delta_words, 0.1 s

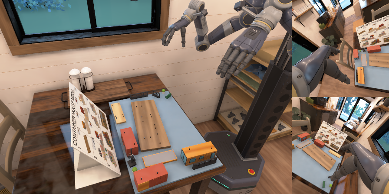R 164 398 1000, -10 94 -31, -88 -23 -41, 96, tips 15 -12 123, 21 106 124, 4 106 125, -13 107 122, -28 104 102. L 282 306 569, -16 99 1, 72 11 69, 96, tips 15 12 123, 21 -106 124, 4 -106 125, -13 -107 122, -28 -104 102. Base. Camera 787, 1 61 80, 100 -1 0

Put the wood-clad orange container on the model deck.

R left 2 down 1 tipaway 0 L left 2 down 1 tipaway 0 B527487530
